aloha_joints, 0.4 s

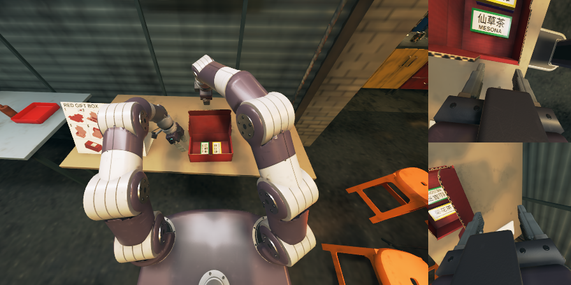R joints -28 28 6 66 -21 47 -54, 608 34 340, 61 2 -79, 79 2 61, 68. L joints 6 22 34 77 25 53 -111, 486 162 115, -2 -34 -94, -100 -3 3, 56. Torso joints 655. Base. Head 0 51. Camera 16 1 724, 62 0 -78, 0 -100 0
[0.112, 0.388, 0.586, 1.350, 0.437, 0.924, -1.937, 0.60, -0.486, 0.492, 0.102, 1.151, -0.370, 0.825, -0.937, 0.73, 0.655, 0.000, 0.000, 0.000, -0.002, 0.899]

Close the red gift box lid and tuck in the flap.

[0.097, 0.439, 0.608, 1.330, 0.462, 0.883, -1.952, 0.60, -0.484, 0.479, 0.152, 1.205, -0.406, 0.737, -0.888, 0.73, 0.655, 0.000, 0.000, 0.000, -0.003, 0.898]
